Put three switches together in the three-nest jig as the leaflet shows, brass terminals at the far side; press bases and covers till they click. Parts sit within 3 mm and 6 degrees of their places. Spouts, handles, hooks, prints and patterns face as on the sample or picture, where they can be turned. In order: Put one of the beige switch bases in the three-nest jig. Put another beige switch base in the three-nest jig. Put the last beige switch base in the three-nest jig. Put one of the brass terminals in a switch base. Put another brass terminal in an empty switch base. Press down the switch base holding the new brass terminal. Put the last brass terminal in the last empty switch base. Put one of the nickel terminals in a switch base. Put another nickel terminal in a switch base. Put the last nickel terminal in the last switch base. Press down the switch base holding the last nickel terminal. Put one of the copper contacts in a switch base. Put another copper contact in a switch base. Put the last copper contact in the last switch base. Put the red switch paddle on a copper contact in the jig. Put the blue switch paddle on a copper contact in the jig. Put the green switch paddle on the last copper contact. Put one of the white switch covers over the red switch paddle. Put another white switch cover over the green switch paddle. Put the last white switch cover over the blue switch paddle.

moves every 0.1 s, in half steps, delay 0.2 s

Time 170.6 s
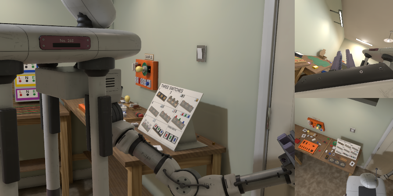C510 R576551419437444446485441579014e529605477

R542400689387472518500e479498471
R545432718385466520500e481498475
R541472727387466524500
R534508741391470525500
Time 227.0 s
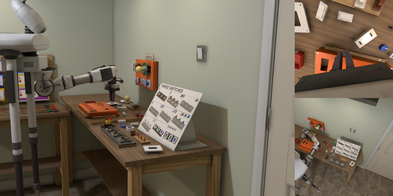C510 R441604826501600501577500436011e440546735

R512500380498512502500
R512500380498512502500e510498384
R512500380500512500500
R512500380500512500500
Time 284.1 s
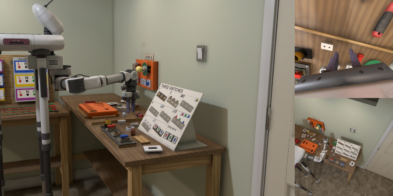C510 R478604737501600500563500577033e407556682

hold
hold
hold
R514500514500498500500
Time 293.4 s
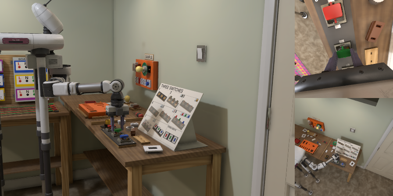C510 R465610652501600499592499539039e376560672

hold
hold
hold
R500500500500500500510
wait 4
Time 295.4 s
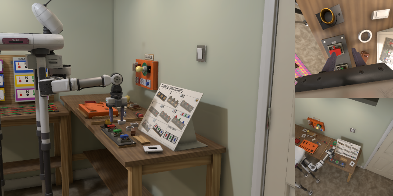C510 R460604687502600499593499537049e372557672

R484500618500502500500
R484500616500504500500
R484498618
R484500618502504500500
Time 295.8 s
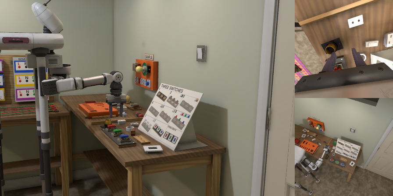C510 R457604714501600498594499535049e378557673

R484500618502504500500
R484500616
R484500616502504500500
R482500618
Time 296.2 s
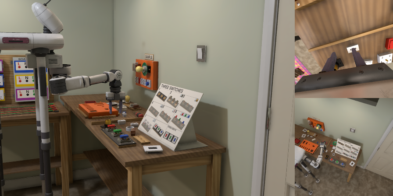C510 R454604738501600499595499532049e390555675

R484500618500504500500
R484500618500504500500
R484500618
R484498618502504500500
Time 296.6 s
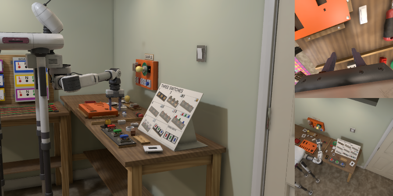C510 R452604759501600499595499530049e408551683

R484500618502504500500
R484500616502504500500
R484500616500504500500
R484500618500504500500
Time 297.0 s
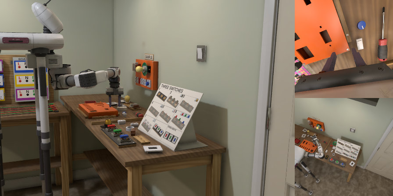C510 R449604783501600500596499527049e428548699

R482500618502504500500
R484500616502504500500
R484500616
R484500618500504500500
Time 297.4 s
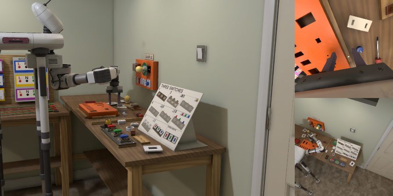C510 R446604810501600500597499524049e443545720

R482500618
R484500618502504500500
R486502616e518506619
R488502616502502500500e510506618
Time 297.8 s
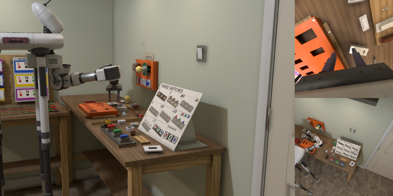C510 R443604832501600500597499522049e452544745

R490500616500502498500e504508614
R494500618500504498500e496504616
R496502618
R504502618502502500500
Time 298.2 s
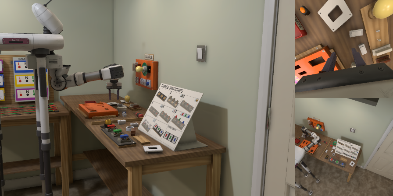C510 R441604856501600500598499520049e453545769

R512502616
R527502611502502498500
R541502607
R557502598
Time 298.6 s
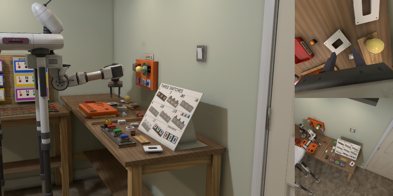C510 R443604880500600500598500519049e449547792

R569504586
R566504568
R551504548
R533502527
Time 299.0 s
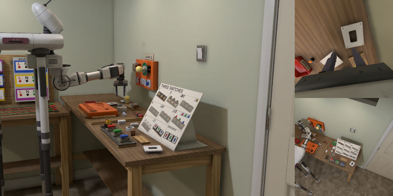C510 R456604901501600501598499518049e440550811

hold
R506502500500500500500
hold
hold
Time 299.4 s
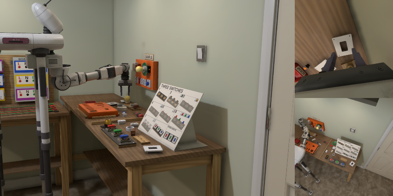C510 R460605904501600501598499518049e436551816

hold
R502498500
hold
hold
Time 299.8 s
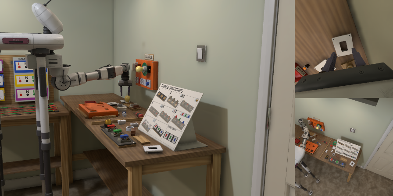C510 R460605904501600501598499518049e436551816

hold
R500510502500500500532
R500522504
R500528504
R500526504
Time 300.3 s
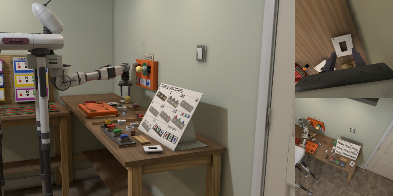C510 R460607904501600501598499518049e436552817

R500526502
R500528502
R500528500
R500528500
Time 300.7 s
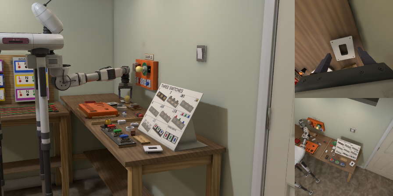C510 R460613905501600501598499518081e436555817

R500526500
R500524500
R500514500
hold
